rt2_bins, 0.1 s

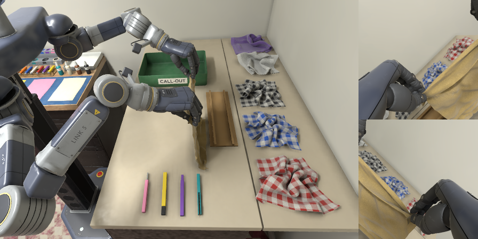R 589 -184 213, 36 11 -93, 88 28 38, 0, tips 15 39 124, 21 51 126, 5 50 125, -13 47 121, -28 49 109. L 591 26 213, 36 -11 -93, -88 29 -38, 0, tips 16 -41 125, 21 -53 126, 6 -49 126, -12 -47 122, -28 -48 109. Base. Camera 602 -637 641, -7 71 -70, 100 4 -7

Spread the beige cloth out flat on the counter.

0 120 128 121 127 132 128 254 128 128 128 128 128 128 128 128 128 128 128 128 128 128 128 119 128 121 129 132 128 255 128 128 128 128 128 128 128 128 128 128 128 128 128 128 128 128 128 128
